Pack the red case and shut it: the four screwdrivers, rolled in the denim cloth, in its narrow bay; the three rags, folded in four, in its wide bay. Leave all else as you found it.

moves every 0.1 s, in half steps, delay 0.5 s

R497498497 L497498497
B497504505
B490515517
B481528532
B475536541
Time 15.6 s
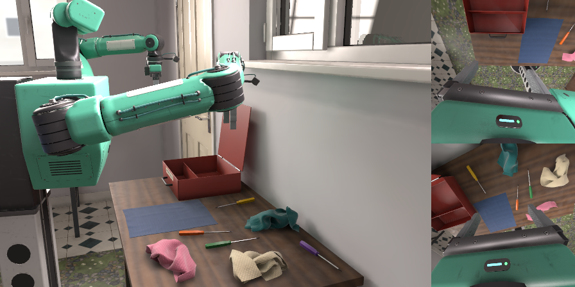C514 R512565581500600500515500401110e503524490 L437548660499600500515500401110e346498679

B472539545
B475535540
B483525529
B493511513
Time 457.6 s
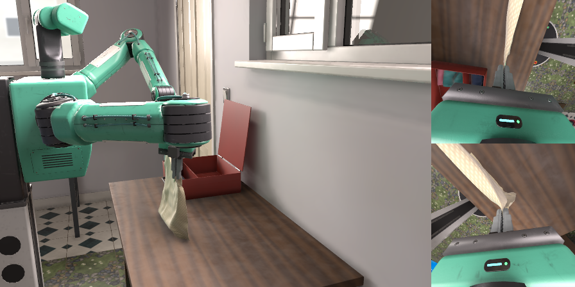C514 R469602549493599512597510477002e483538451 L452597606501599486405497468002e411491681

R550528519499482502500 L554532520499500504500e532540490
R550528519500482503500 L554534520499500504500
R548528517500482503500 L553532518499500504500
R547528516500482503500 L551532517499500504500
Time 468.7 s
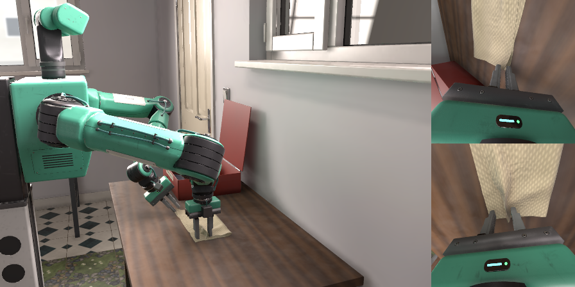C514 R488655550500600500592500539035e489562465 L458652604559579519426562475012e437563673

R500462500 L488462495496500515500
R500460500498500499504 L494462498494500519505
R503460500 L503464500493500520500e492450522
R508456499 L508464499492500522503
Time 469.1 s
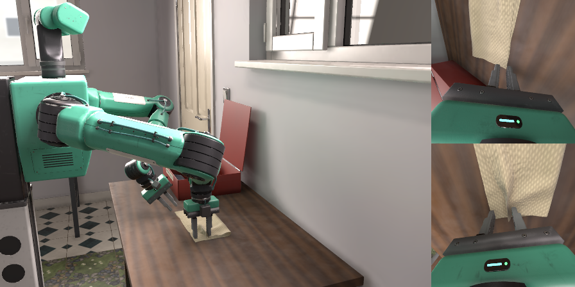C514 R487654549500600500592500539038e489560465 L456649603555581519423559474016e438562673

R510454498 L516462500491498523500
R513454498 L518464500492500522500
R507472498 L512478502495500512500
hold
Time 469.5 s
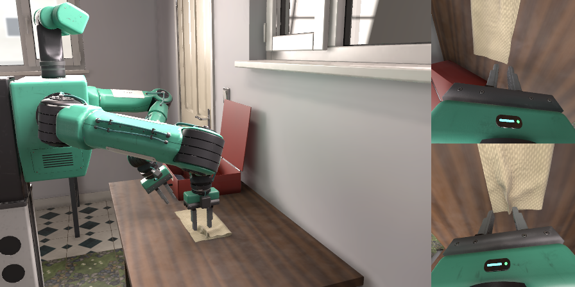C514 R487646549500600500592500539042e489557464 L454641602545588515416547472021e436555677

hold
L497500500500500500500
R496498502500502500500 L499498502500502500503
R493496505502512501500e502498504 L509496505499512504500
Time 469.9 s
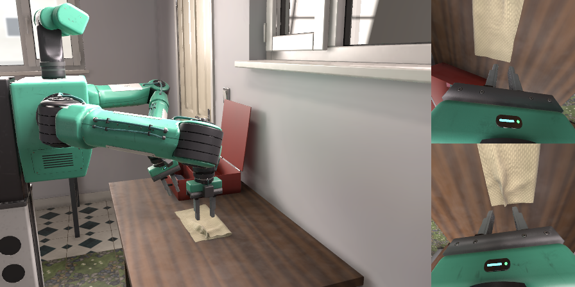C514 R490637549501600500592500539042e488552461 L458634602530595510410532470024e434545681

R491494508503522500503e502498504 L521496510498520506503
R489494509503526500500e502502507 L528496513496524507500
R487496512502528501500 L529496512496528507500
R486496517503530500500 L529494512496528507500
R485496518503530500500 L528496513497530510505
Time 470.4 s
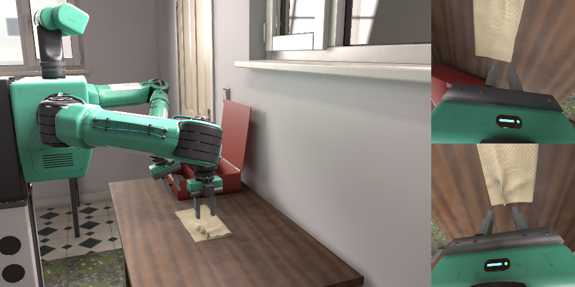C514 R490636549500600500593500537042e488552461 L458634602529595509409530471027e433544681

R485496518503532500500 L528498510497530510500
R483496520503532500500 L526498509495530509500e497490500
R481498523504532501500 L526498509496532507500e500490497
R481498526504534501500 L525498508498534509505
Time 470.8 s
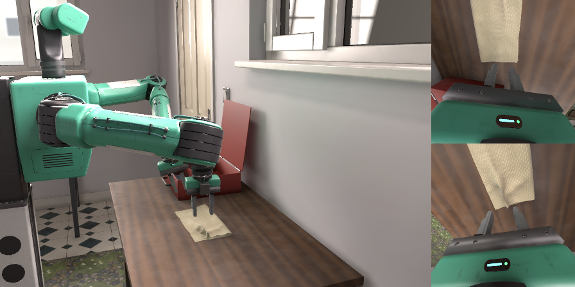C514 R488636552500600502599500517045e489552462 L465633605524597502404524489028e430540684

R477500530504536498500e509506526 L523500507498534509500
R475500536505536497500e510508535 L526502506498534509500
R471502541505534497500 L526506506499534510500
R469506542505536497503 L526510506501536508504
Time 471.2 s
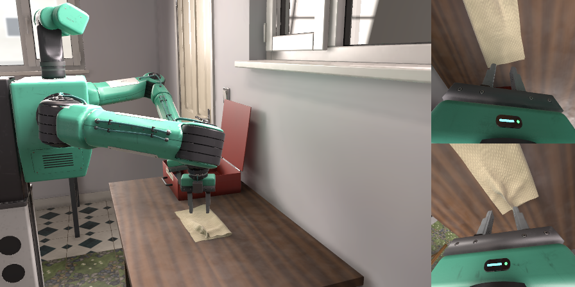C514 R484635556501600504600500492045e489554465 L471633607516599494402516511033e429537686

R470508545504536498500 L523510507499536507500
R470508548504536498500 L522512505498534509503
R471508549505536497500 L518514507499534510500
R474508549505536497500 L513514503499534507500e515520482
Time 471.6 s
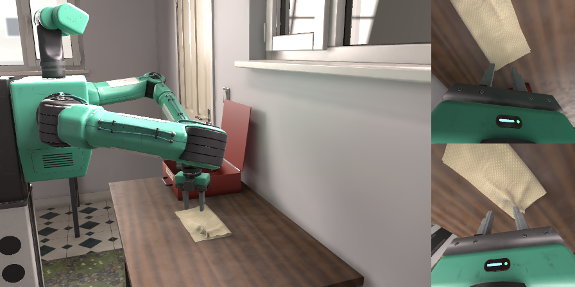C514 R480635563504600508594499466045e491556470 L477634609506599490407510536038e429537685

R480508546504534495500 L507512501499532507500e513516485
R484510544504530495500 L502512501500530506500e514514483
R486512541503526497500 L497514500497526503500
R491510539503520497500 L497514500499520502503
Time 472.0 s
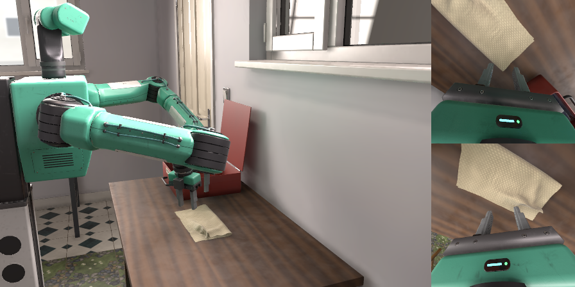C514 R473637574508599509581499441048e493562480 L483637610496599488420504560045e432541683

R489514538500518497500 L497514500499518502500
R490516536500516497500e497514547 L497516497497518500500
R491516532501516496500 L497516495497516500500
R493518530501516496500 L497516495499516502500
